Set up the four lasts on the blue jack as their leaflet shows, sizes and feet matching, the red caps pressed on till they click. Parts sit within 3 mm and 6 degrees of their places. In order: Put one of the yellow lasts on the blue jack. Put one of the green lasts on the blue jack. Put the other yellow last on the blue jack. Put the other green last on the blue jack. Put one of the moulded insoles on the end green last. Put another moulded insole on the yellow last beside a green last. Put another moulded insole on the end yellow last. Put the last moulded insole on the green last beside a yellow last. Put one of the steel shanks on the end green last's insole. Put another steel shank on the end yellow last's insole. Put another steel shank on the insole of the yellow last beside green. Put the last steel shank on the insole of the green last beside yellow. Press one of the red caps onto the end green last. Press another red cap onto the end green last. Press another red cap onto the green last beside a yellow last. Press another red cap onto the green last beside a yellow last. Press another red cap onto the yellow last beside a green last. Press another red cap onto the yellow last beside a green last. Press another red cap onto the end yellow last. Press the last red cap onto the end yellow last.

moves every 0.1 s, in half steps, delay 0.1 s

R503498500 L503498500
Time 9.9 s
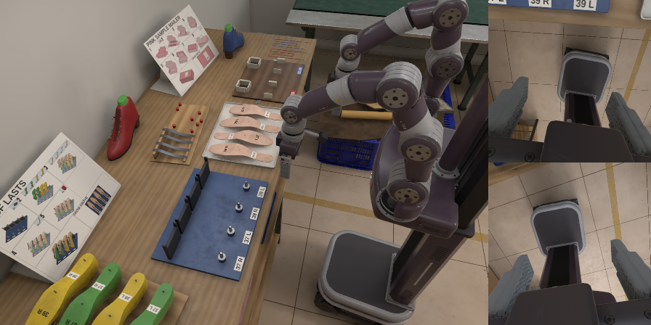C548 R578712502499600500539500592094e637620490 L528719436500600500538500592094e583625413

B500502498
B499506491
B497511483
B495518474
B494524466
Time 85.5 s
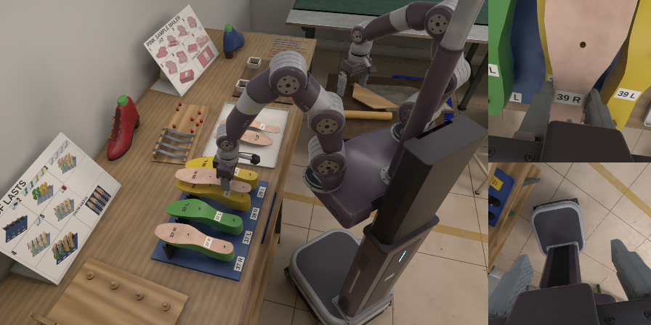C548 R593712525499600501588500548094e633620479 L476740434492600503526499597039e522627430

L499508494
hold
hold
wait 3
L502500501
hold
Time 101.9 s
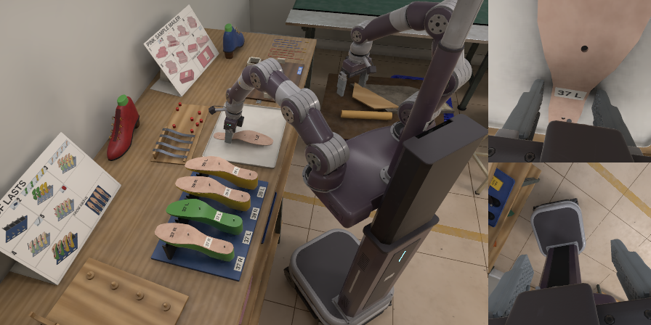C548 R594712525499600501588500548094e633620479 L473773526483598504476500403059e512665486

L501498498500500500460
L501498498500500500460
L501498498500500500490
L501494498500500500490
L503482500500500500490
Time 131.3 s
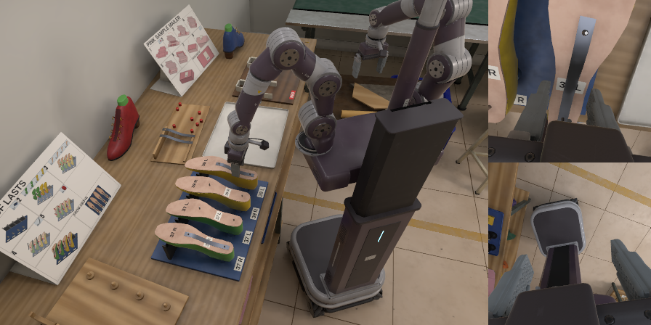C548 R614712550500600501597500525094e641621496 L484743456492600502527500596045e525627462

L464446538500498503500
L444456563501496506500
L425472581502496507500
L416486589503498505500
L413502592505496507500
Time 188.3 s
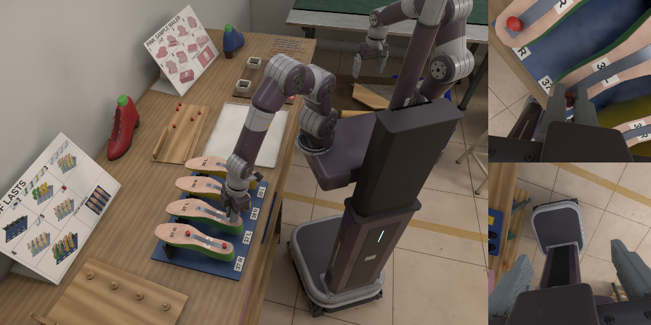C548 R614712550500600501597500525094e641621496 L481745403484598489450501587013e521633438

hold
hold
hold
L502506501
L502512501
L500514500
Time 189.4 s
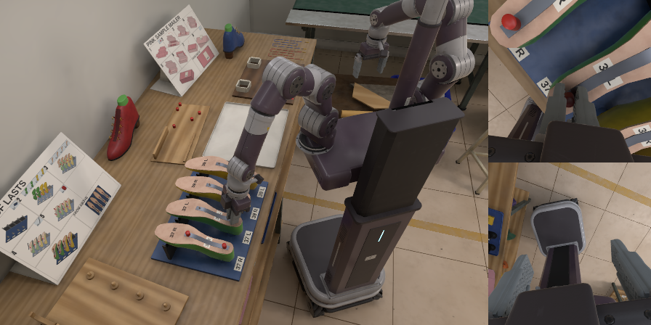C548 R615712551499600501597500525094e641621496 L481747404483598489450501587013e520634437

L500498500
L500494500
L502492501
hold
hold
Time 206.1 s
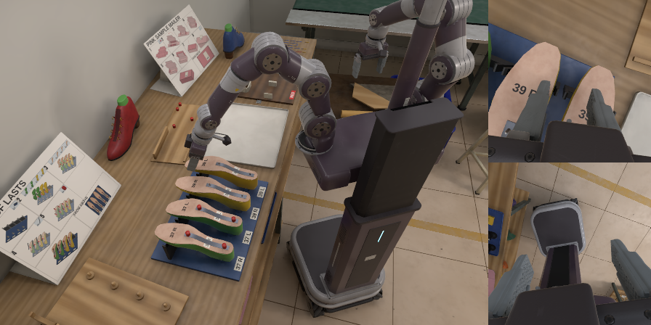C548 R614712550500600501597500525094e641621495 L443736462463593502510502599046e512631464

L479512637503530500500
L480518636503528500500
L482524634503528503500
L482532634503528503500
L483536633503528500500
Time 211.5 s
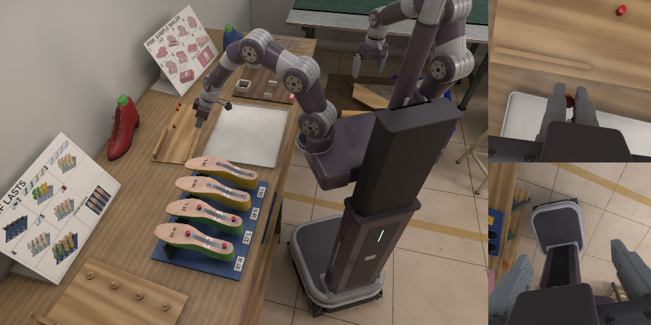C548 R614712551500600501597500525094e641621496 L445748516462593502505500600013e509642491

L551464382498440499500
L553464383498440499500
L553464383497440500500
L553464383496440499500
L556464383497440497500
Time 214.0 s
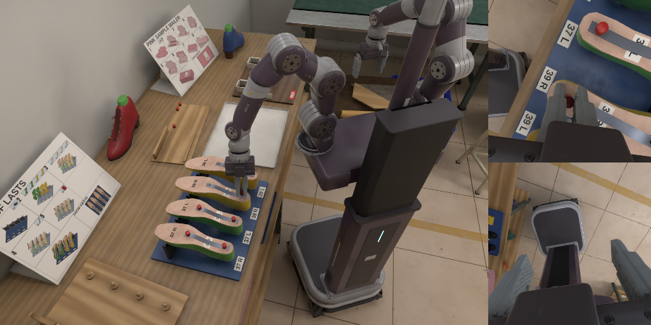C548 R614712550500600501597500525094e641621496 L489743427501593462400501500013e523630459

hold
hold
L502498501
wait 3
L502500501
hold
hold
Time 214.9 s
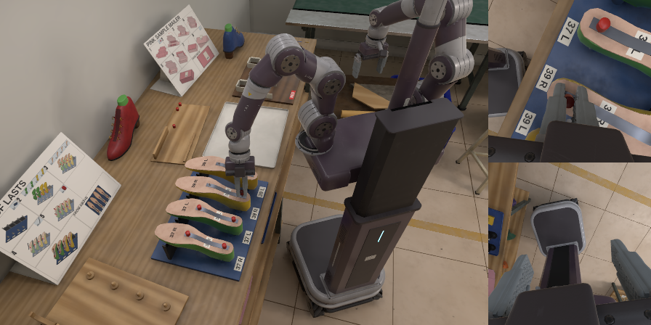C548 R614712550500600501597500525094e641621496 L489744427501593462400501500013e523631459

L502498501
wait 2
L503502500
L501508498
L501510498
L500510500
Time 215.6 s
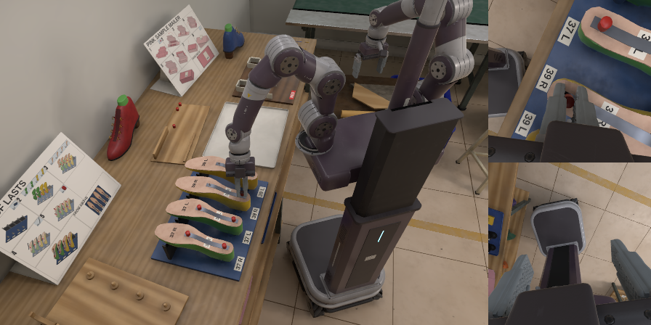C548 R614712550500600501597500525094e641621496 L489745427501593463400502500013e522631458

L502506501
hold
hold
L502504501
L502512501
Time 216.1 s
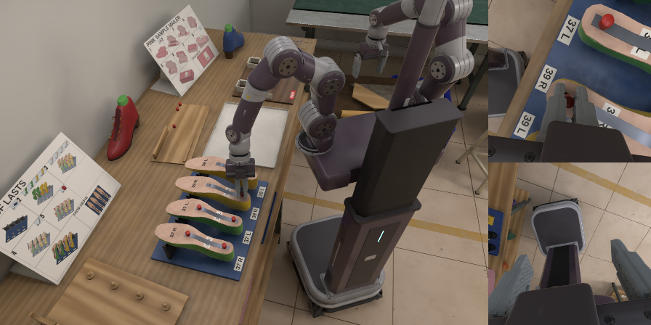C548 R614712550500600501597500525094e641621496 L489747427501593463400501500013e521632458

L502516501
L502520501
hold
hold
L502512501
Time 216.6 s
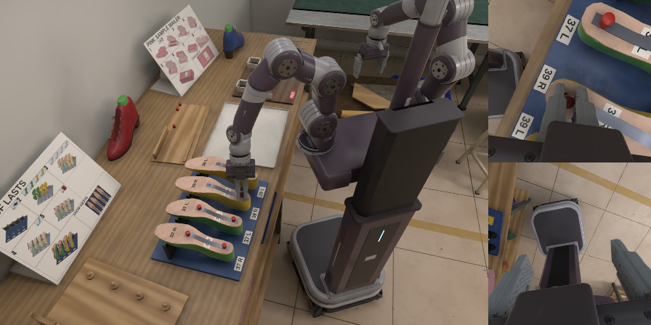C548 R615712550499600501597500525094e641621496 L489747427500592462400501500013e520633458

L502506501
L502500501
L502494501
hold
hold
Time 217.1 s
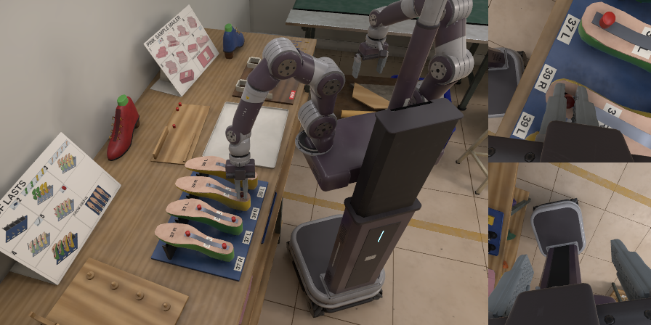C548 R614712550500600501597500525094e641621496 L489747427501593463400501500013e521633458

hold
L503498500
L502502501
hold
L502500501
hold
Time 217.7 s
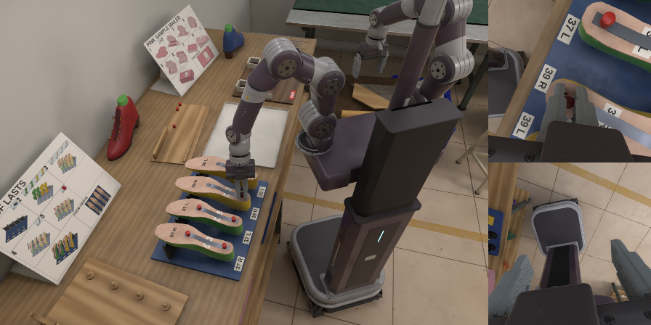C548 R614712550500600501597500525094e641621496 L489747427501593462400501500013e521633458

hold
L502500501500500500515
hold
hold
hold
L500492500
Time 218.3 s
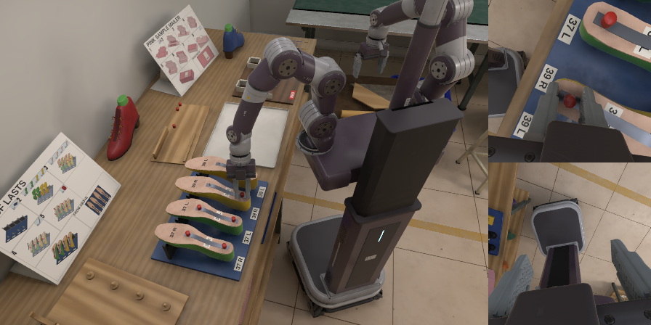C548 R615712550500600501597500525094e641621496 L489747427501593462400501500027e521633458

L499480502
L489462507502504501500
L475446516502510501500
L459446526502514501500
L443458536500520503500
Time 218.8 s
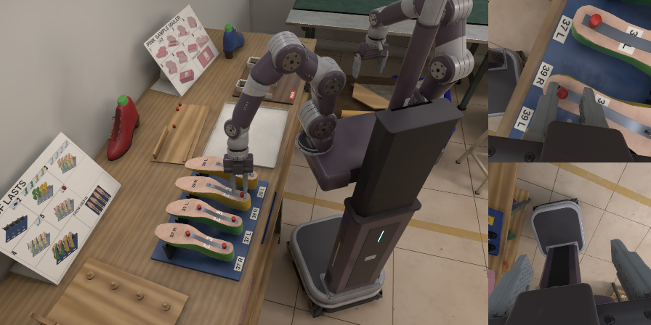C548 R614712550500600501597500525094e641621496 L486740429499593463400500504028e524629460

L441470535500520503500
L456480526502514501500
L476488514502508501500
L491494505
hold
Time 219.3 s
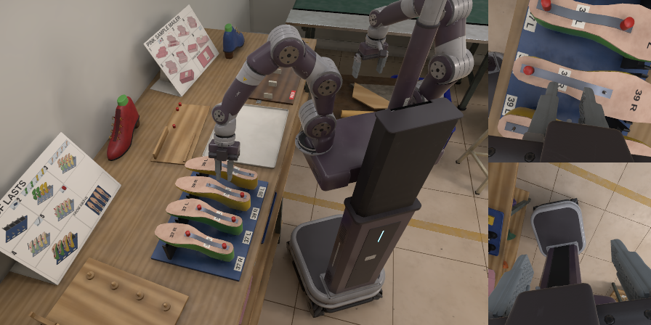C548 R614712550500600501597500525094e641621496 L474733436492593464402499518028e524626463

hold
hold
B503499500
B511495500
B522491500
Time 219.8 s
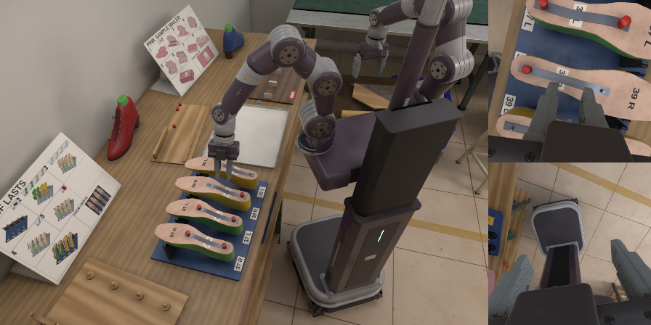C548 R614711551500600501597500525094e641621498 L474733437492593464402499518028e524626465

B533486500
B543482501
B551479501
B556476500
L500500500 B559475500
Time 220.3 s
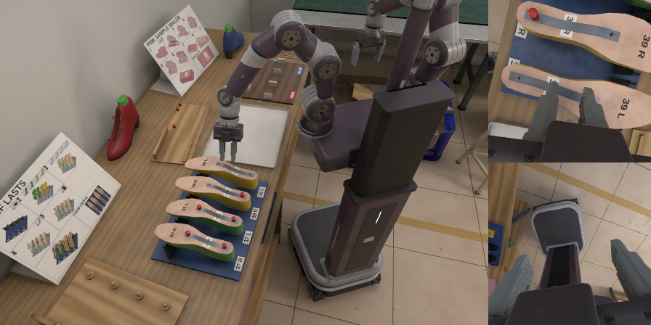C548 R618712574500600501597500525094e644621517 L477733460492593464402499518028e527626484

B559475501
B557476501
B553478500
B546481500
B537484500
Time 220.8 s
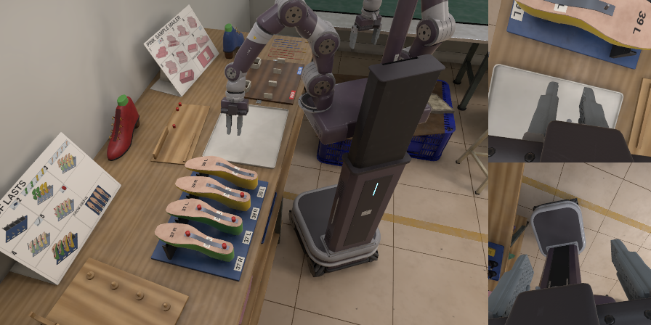C548 R623712610500600500597500525094e650621554 L482733495492593464402499517028e532627521

B526489500
B515494500
hold
hold
hold
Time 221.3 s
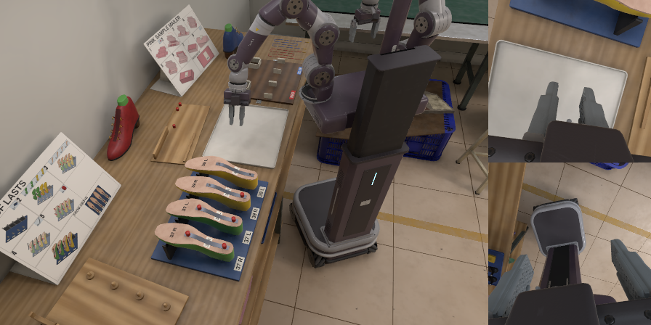C548 R624712617500600501597500525094e651621562 L484733502492593464402499517028e533627529

hold
hold
hold
hold
hold
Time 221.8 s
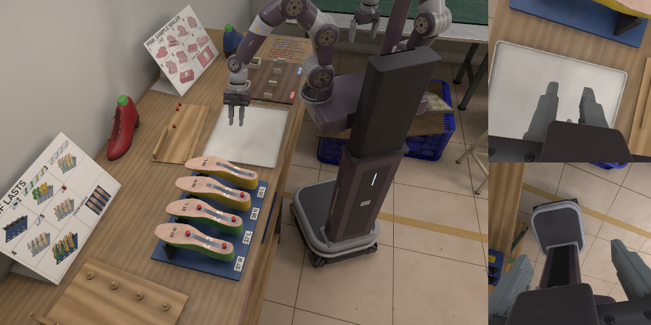C548 R624712617500600501597500525094e651621562 L483733502492593464402499517028e533627529

L487504507500504500518
L472510519500510500500
L457516527500514500500
L445518533500518500500
L426526543500526500500
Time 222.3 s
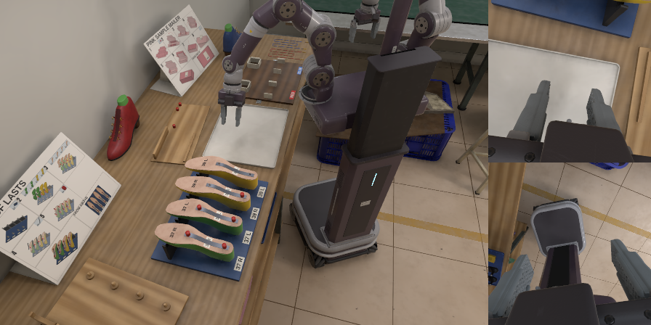C548 R624712617500600501597500525094e651621562 L476735506490593465403499525046e529629530

L409532552499532502500
L398536559499534502500
L396538562500536500500
L394538564500536500500
L394538564500536503500
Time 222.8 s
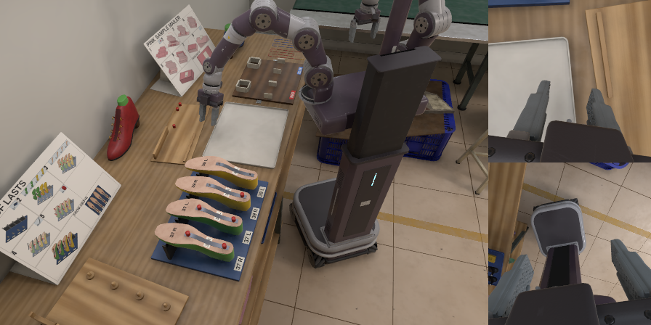C548 R624712617499600501597500525094e651621562 L447746522481593468416501555046e508643537

L394538564500538503500
L396536562502538501500
L399536562502536501500
L404534559500534503500
L419528550500528503500
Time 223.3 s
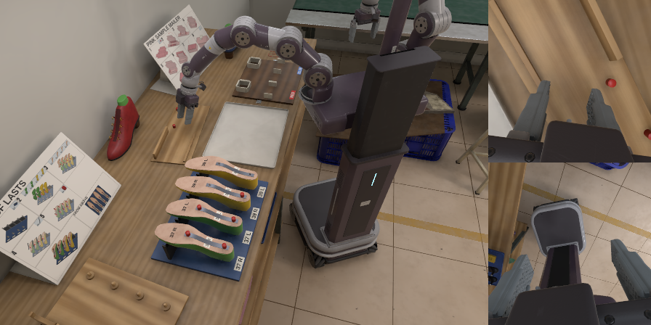C548 R624712617499600501597500525094e651621562 L420757538472593476438502579046e492663544

L437520539500522503500
L453514529500518503500
L465510521500514503500
L481504511
hold
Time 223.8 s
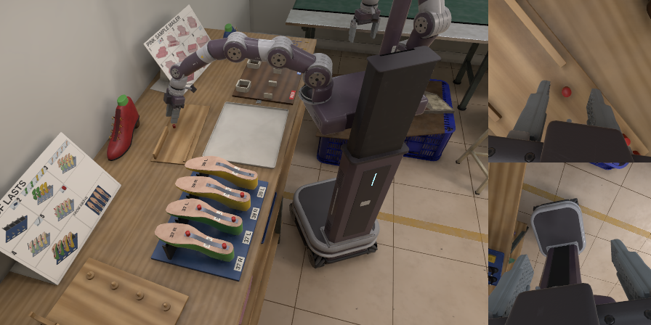C548 R624712617500600501597500525094e651621562 L408761545469593480450502586046e487676547

hold
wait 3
L501496498
hold
L503496497
hold
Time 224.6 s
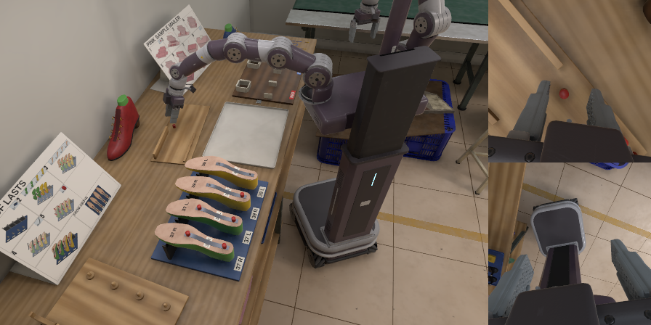C548 R624712617500600501597500525094e651621562 L407761545468593480450501586046e487675547

hold
L503508497502502501481
L503518497
L504530495
L504536495500502500500
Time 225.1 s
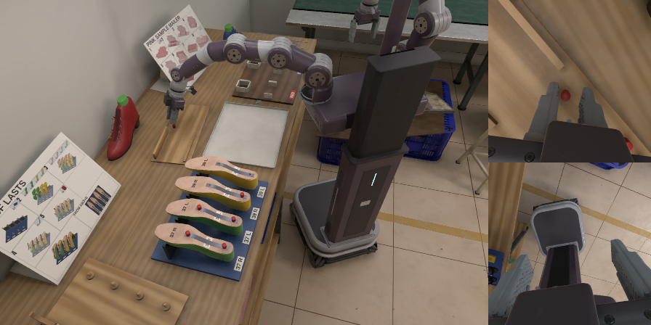C548 R624712617500600501597500525094e651621562 L407765544468593481451500587027e486677546

L505534497
L504524498
L503512500502500501500
hold
hold
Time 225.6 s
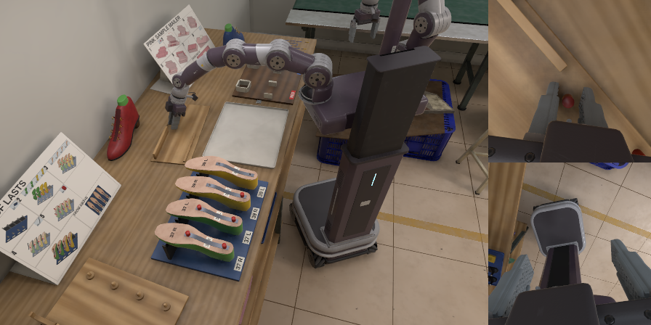C548 R624712617500600501597500525094e651621562 L408771544468593482451500587027e486681546

L501498498500500500473
L501498498
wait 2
L503496500
L503484500
L503468497
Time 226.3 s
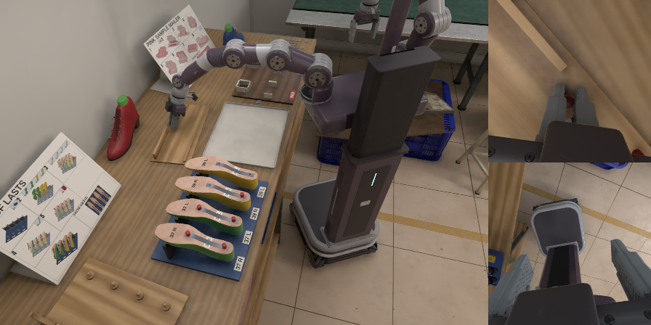C548 R624712617500600501597500525094e651621562 L408771544468593482451500587013e486681546

L506450489500498500500
L514438476500496500500
L529440441500488500500
L543448409501482498500
L551454392501478498500
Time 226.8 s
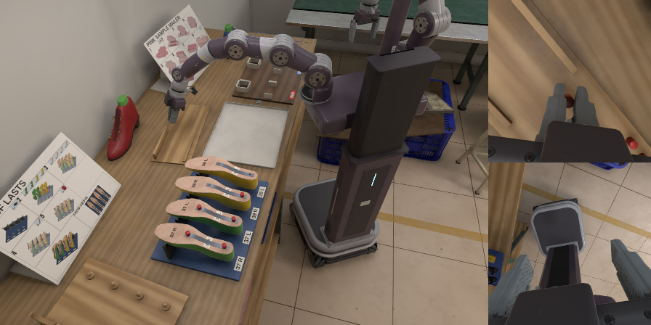C548 R624712617500600501597500525094e651621562 L411759538468593481448500585013e489669543

L556456386498476499500
L554456385498476499500
L553454386498476499500
L555452387498476499500
L556454386500476497500
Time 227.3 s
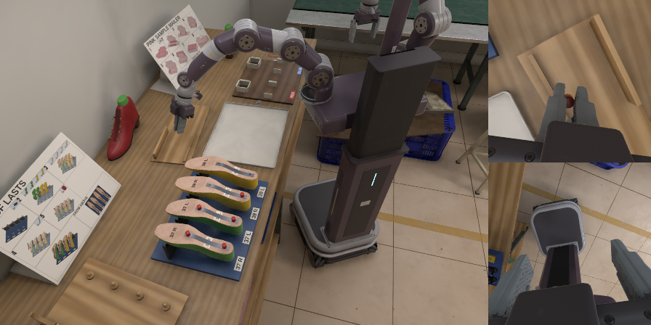C548 R624712617500600501597500525094e651621562 L424747509472593475432499573013e497653528

L556456386500476497500
L554460385498476499500
L556466383498476499500
L556474383500474500500
L557482382500474500500
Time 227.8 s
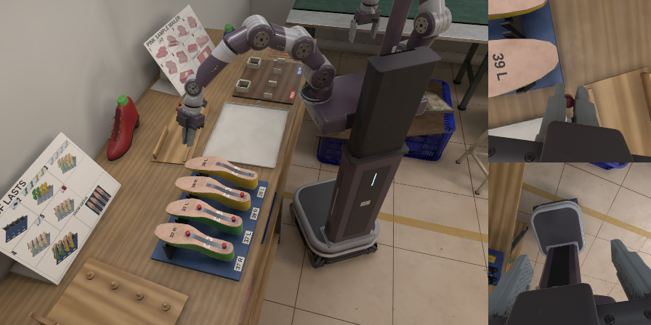C548 R624712617500600501597500525094e651621562 L441736475479593470416499555013e508644512

L557486382497474500500
L556490383497476500500
L554492389498476499500
L547498404498480499500
L538504421497484500500
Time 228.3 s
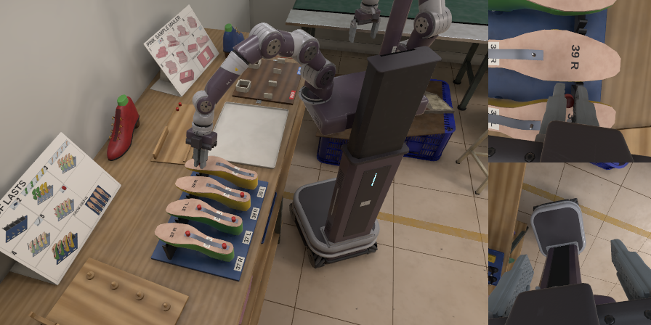C548 R624712617500600501597500525094e651621562 L454734448486593466407499537013e512645501

L528506446497488500500
L519504464500492500500
L509500482500496500500
hold
hold
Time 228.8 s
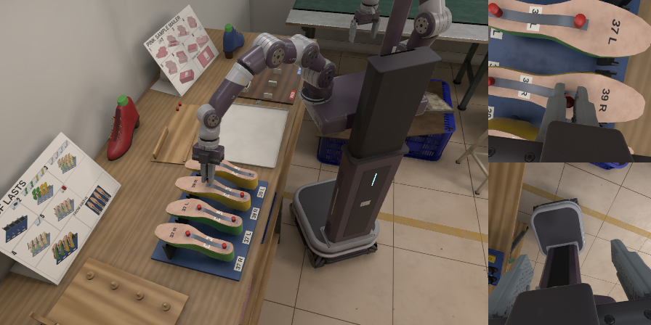C548 R624712617500600501597500525094e651621562 L461735434489593465404500528013e514648494

hold
hold
hold
L502500504
L502500507
L502498504
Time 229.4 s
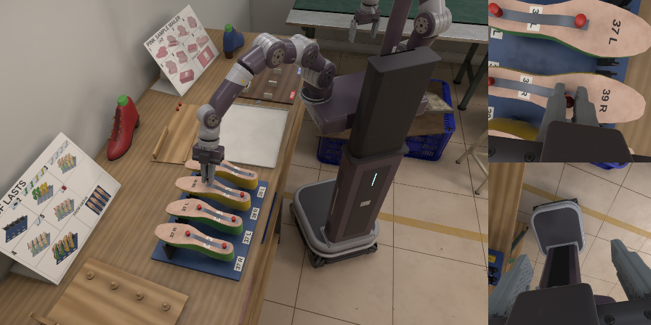C548 R624712617500600501597500525094e651621562 L461735434489593465404500528013e514648494

hold
hold
L503506500
L503512497
L501510498499500502500
hold
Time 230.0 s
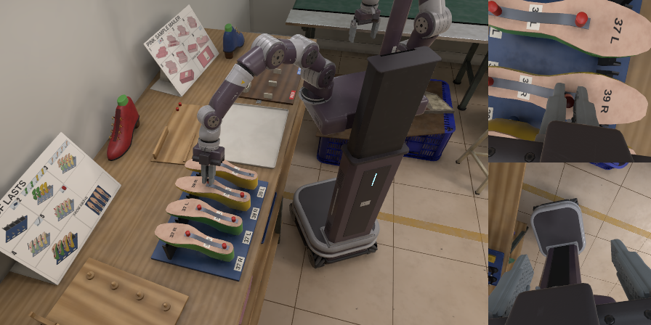C548 R624712617500600501597500525094e651621562 L461737434489593465404500528013e513649494

hold
hold
L502502501
L500506503
L500510503
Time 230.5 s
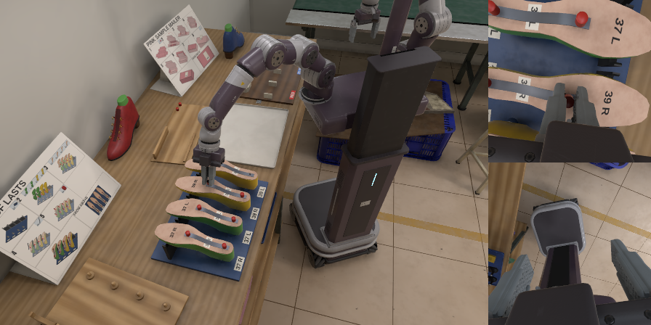C548 R624712617500600501597500525094e651621562 L461738434489593464404499528013e513649493

L502510504
hold
hold
L503504503
L503496503
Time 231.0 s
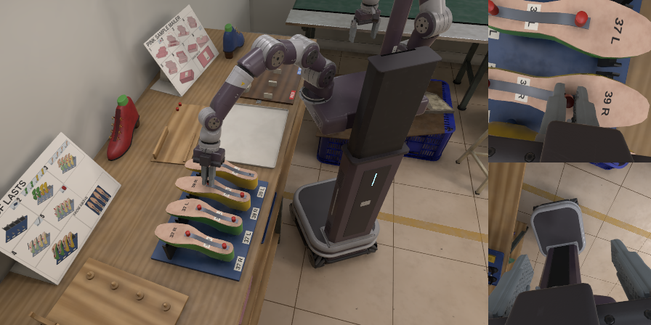C548 R624712617500600501597500525094e651621562 L461738434488593464404499528013e513649493

L503488503
L502482501
L503486503
hold
hold
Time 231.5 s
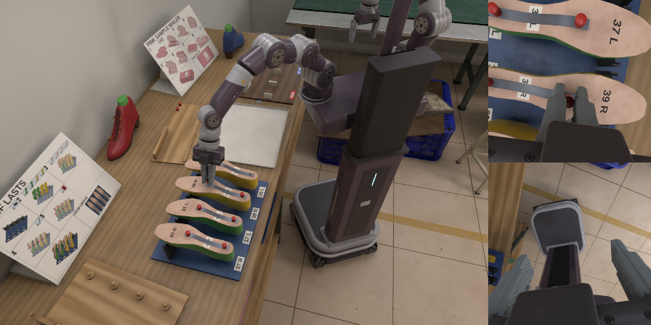C548 R624712617500600501597500525094e651621562 L461736434489593464404499528013e514648494

hold
L500502503
L501506506
L502510504
L503510503
L502508501
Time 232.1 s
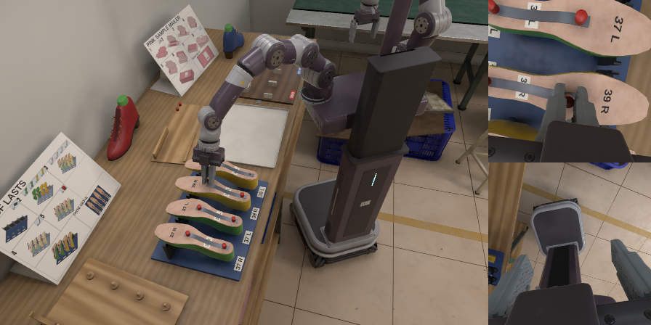C548 R624712617500600501597500525094e651621562 L461738434489593464404499528013e513649494

L502506501
hold
L502500504
hold
hold
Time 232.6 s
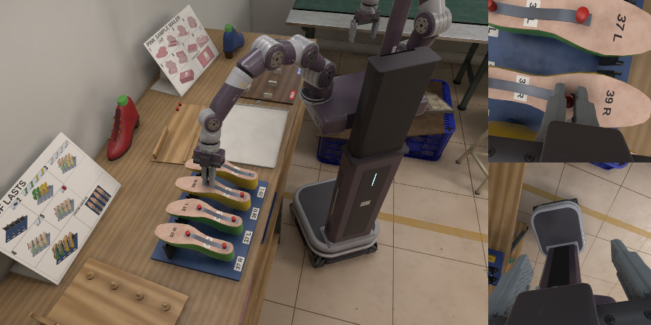C548 R624712617500600501597500525094e651621562 L461740434489593464404499528013e513650494

L502504501
L502512501
L502516501
L500520503
hold
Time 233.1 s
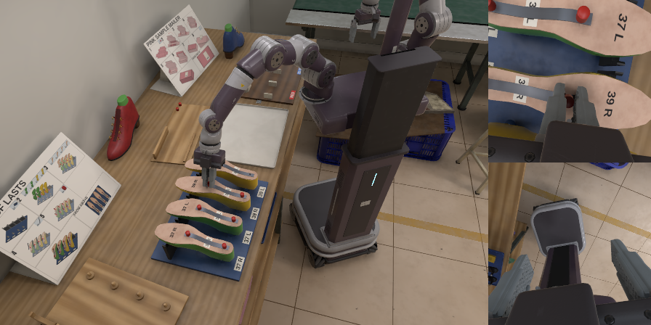C548 R624712617499600501597500525094e651621562 L461740434488592464404499528013e512651493

L500518503
L500514503501500498500
L500508503
L500500503
L500496503
